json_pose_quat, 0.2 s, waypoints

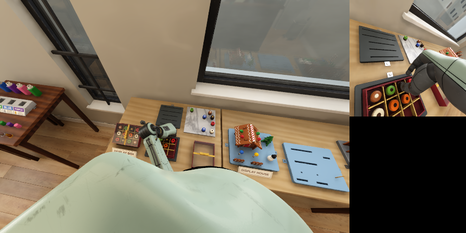R 343 369 74, 0 0 -100, 98 -18 0, 16, tips 19 32 149, 20 81 150, 8 52 90, -13 49 79. Base. Head 44 56. Camera 81 50 915, 40 39 -83, 69 -72 0
{"arm": {"position": [0.343, 0.369, 0.074], "rotation": [0.003, -0.770, -0.639, 0.000], "gripper": 0.016, "thumb": [0.019, 0.032, 0.149], "index": [0.020, 0.081, 0.150], "middle": [0.008, 0.052, 0.090], "ring": [-0.013, 0.049, 0.079]}, "base": [0.000, 0.000, 0.000], "head": [0.767, 0.979]}

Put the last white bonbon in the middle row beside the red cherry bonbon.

{"arm": {"position": [0.387, 0.336, 0.074], "rotation": [0.002, -0.770, -0.638, -0.002], "gripper": 0.017, "thumb": [0.020, 0.032, 0.149], "index": [0.020, 0.082, 0.150], "middle": [0.008, 0.053, 0.089]}, "head": [0.764, 0.979]}
